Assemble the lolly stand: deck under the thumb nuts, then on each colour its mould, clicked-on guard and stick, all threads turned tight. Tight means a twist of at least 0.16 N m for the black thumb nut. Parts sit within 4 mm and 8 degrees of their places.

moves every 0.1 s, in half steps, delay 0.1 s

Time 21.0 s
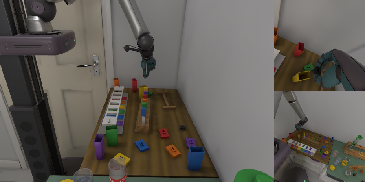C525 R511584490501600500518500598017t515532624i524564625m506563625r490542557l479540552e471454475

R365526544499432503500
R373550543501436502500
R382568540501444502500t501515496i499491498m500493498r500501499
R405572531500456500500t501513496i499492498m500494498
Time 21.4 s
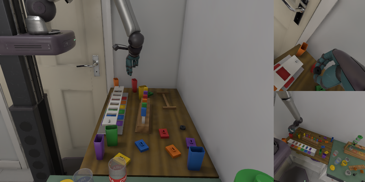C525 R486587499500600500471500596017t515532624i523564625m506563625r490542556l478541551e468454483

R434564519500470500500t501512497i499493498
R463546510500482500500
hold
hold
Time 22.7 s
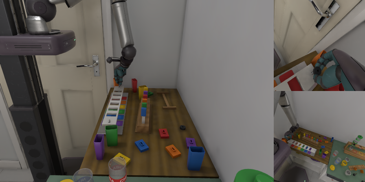C525 R474602502500600500454501589018t515531624i524564625m506563625r490543556l478541551e473465486

R497514497
hold
hold
hold
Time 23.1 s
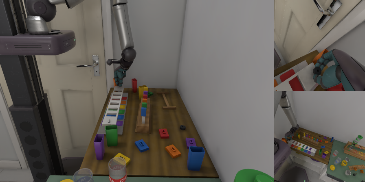C525 R474604502500600499454501589018t515531624i524564625m506563625r490543556l478541551e473467486

R497506499
R499512498500504500500t502514495
R499512498502520499500
R499506498502540499500
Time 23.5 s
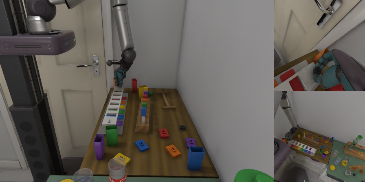C525 R474606502500600500458500591018t515531624i523564625m506562625r490543556l478541551e474468485

R497502497502566499500t501515495i499493498
R497500499500588500500t502517495i499492498m499493497e517494423
R497500497501600502500t502520494i499491498m499492497
R495500498501602502500t502521493e508504471
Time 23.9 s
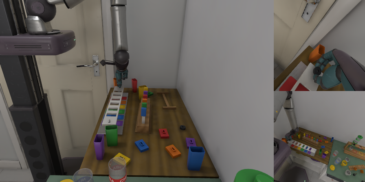C525 R474606502500600500496500600017t515530624i524563625m506562624r490543556l478541551e476467477

R495502498500602500500e494510541
R496502500498606501500e481516593
R497502499497612499500
R497500499497620499500
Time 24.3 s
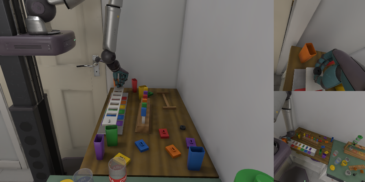C525 R474606502499600501557500582017t513531624i524563625m506562625r490543556l478541551e476468479

R497500499499624498500
R497500499499624498500
R496502500497618499500t505521493
R496500500497582499500
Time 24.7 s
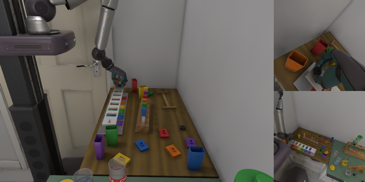C525 R474606502500600501598500521017t513531624i524563625m506562625r490543556l478541551e472470493

hold
R497500499500512500500
hold
R497502499500502500500
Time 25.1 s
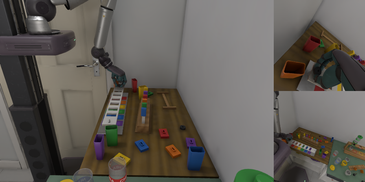C525 R474606502500600500600500495017t514531624i524563625m506562625r490543556l478541551e469470498

hold
hold
R497500499500498500500t503516495i499493497m500494497
R497500499500494500500t501505499i499498499m500498499
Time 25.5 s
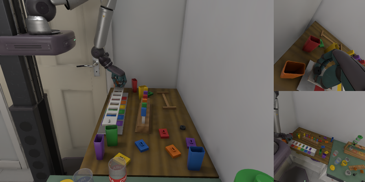C525 R474606502500600500600500494017t514531624i524563625m506562625r490543556l478541551e469470499

R498500501500486500500t500499500i500501500m500501500
R498498501500474500500t500497500i500503500m500503500
R500498500500442500500t500496500i500504500m500504500
R499498498500410500500
